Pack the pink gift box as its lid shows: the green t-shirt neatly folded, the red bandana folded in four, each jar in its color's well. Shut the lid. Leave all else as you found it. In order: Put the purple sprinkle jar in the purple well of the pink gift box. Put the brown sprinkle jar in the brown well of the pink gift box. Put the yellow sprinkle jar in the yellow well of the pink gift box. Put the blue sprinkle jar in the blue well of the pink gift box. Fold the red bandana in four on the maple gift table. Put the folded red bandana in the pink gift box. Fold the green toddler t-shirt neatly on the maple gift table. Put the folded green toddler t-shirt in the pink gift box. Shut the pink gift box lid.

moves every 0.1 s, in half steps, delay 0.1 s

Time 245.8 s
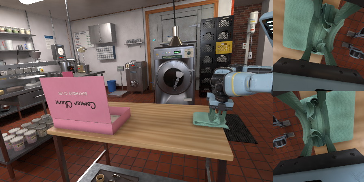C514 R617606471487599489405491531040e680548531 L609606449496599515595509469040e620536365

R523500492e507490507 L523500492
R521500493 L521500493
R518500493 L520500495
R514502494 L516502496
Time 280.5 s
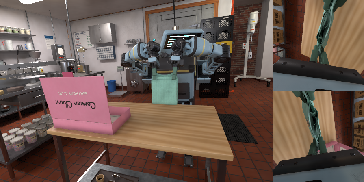C514 R520547483495592462469462413008e472515562 L546547473479592468532538587007e631514504

B507459500
B507459500
B506459500
B506460500
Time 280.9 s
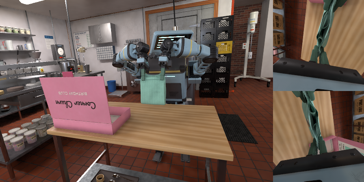C514 R502547486495592462468462413008e454515565 L529547477479592468532538587007e613514507

B506460500
B506460500
B506461500
B506462500
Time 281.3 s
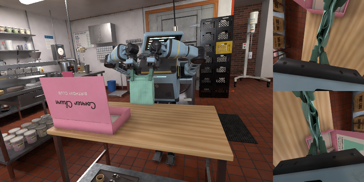C514 R485547490495592462468462413008e437515568 L512547480479592468532538587007e596514511

B506463500
B506464500
B506465500
B505466500
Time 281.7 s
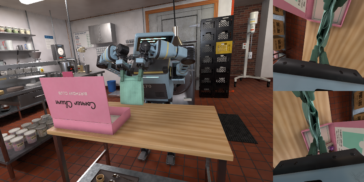C514 R469547493495592462468462413008e421515571 L496547483479592468532538587007e580514513

B505468500
B505469500
B505470500
B504472500
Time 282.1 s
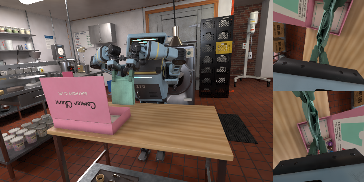C514 R456547495495592462468462413008e408515574 L482547486479592468532538587007e567514516

B504474499
B504476499
B504478500
B503479500
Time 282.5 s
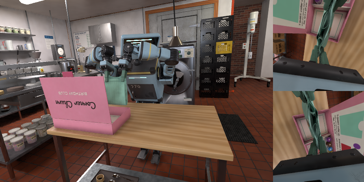C514 R444547498495592462468462413008e397515576 L471547488479592468532538587007e556514518

B503481500
B502484500
B502486500
B502488500
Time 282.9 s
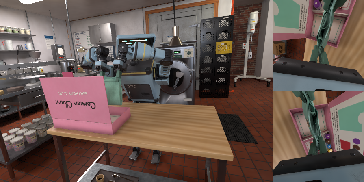C514 R437547499495592462468462413008e390515578 L463547490479592468532538587007e549514520

B502491500
B501493500
B501495500
B500497500
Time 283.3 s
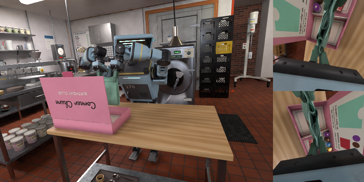C514 R433547500495592462468462413008e387515578 L459547490479592468532538587007e545514520

hold
hold
hold
hold
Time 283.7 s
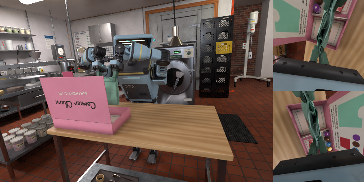C514 R433547500495592462468462413008e386515579 L459547491479592468532538587007e545514520

hold
hold
hold
R503506503506500497500 L503508503507500499500
R506514506514498494500 L507514507514498494500
